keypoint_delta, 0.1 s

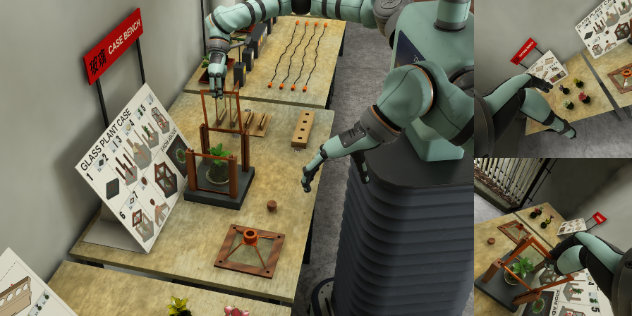R -65 722 1231, 3 99 -17, -27 -15 -95, 0, tips 13 35 103, 18 43 105, 4 43 105. L 154 555 655, 0 100 0, 100 0 8, 81, tips 13 10 103, 18 -89 104, 3 -89 105. Base. Camera 1007, -1 61 79, 100 2 0

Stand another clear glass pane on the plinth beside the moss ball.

R504503499495501501496501501t506540470i497471480m501481488 L500500500
